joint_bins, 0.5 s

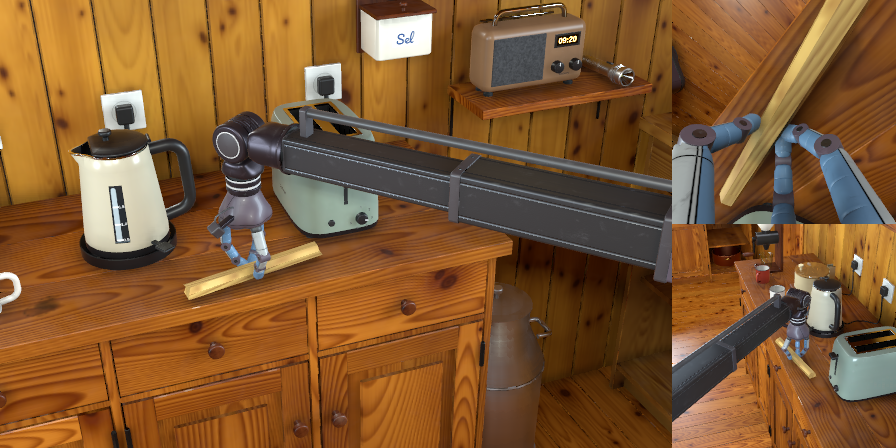R joints -85 272 270 -1 -88 28, 137 985 27, 2 3 -100, 54 84 3, 14, tips 0 -36 146, 5 2 146, -4 2 146. Torso joints 673. Camera -1017 245 857, 79 38 -48, 43 -90 -2

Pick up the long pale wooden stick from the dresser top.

128 128 128 128 128 128 59 128 128 128 128 128 128 128 128 128 154
